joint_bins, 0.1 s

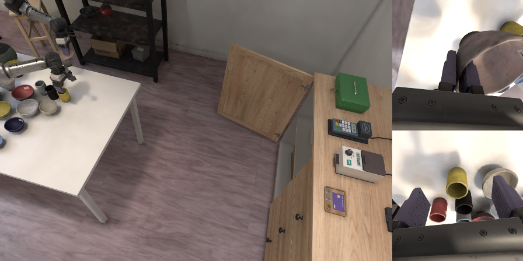R joints 29 -5 -48 64 18 -88 45, 475 46 913, 0 0 -100, 0 -100 0, 94. L joints -15 26 -5 108 37 -80 32, 325 294 914, 12 -27 -96, 35 -89 29, 9. Torso joints 584. Base. Camera 1471 -786 2057, -12 56 -82, 95 30 6

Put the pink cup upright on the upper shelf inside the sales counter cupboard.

128 129 128 129 128 128 128 255 128 128 128 128 128 128 128 1 128 134 128 128
